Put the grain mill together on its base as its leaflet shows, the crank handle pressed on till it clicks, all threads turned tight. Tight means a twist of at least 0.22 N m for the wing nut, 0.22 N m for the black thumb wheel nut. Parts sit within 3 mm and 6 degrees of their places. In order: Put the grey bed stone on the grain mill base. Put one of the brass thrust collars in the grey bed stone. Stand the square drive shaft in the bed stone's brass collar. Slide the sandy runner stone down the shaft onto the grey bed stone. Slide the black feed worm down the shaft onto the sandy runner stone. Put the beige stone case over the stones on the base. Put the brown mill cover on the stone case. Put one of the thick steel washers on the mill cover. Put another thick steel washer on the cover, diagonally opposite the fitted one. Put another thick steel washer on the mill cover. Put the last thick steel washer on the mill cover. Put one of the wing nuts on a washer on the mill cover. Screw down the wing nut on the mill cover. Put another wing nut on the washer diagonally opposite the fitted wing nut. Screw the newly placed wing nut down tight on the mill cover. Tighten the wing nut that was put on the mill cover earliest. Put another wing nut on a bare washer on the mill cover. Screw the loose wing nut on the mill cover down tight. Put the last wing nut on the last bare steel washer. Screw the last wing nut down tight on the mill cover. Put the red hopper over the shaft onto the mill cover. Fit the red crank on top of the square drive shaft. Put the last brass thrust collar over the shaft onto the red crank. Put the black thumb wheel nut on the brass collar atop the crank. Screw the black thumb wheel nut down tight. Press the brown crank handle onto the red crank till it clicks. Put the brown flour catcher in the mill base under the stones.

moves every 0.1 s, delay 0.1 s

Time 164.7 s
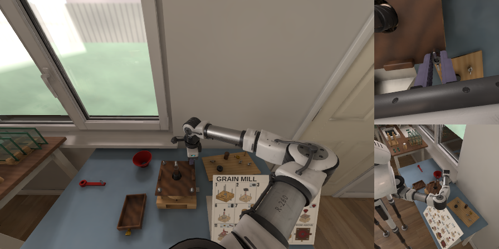C537 R506639354499600500493499600015e575563297

hold
hold
R500501500500519500500
R500501500500538500500
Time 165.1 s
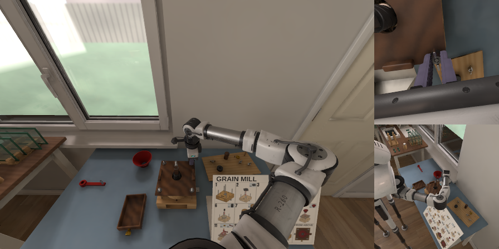C537 R506639354500600500502500600015e575563297

R500501500500547500500
R499501500500548500500
R499501500500548500500
R499501500500545501521
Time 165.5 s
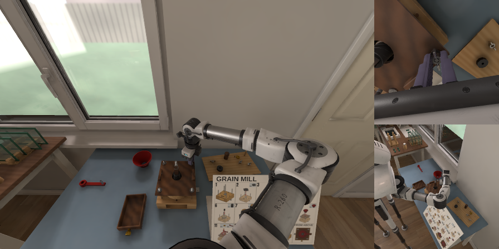C537 R506639355500600501565500576015e574561298

R499501500500529501500
R499501500500511500500
hold
hold
